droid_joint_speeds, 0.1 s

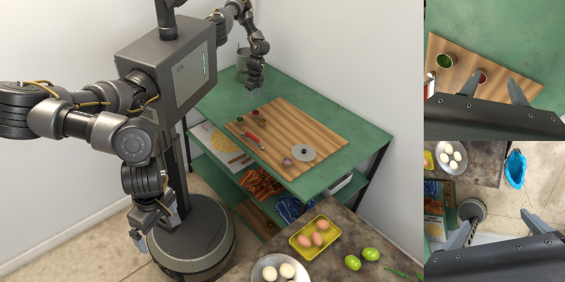R joints -10 123 10 117 -71 27 128, 371 -516 465, 0 0 -100, 0 -100 0, 110. L joints 95 106 -146 122 -44 -27 87, 139 534 116, 0 1 -100, 17 99 1, 58. Torso joints 925. Base. Camera 721 -780 1163, -40 60 -70, 85 52 -4

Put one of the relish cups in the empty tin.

[0.06, -0.02, -0.03, 0.03, -0.03, 0.00, -0.01, 0.00, -0.58, -0.85, -0.02, 0.02, 0.64, -0.19, 0.66, 0.47, -0.001, 0.000, 0.000, 0.00]
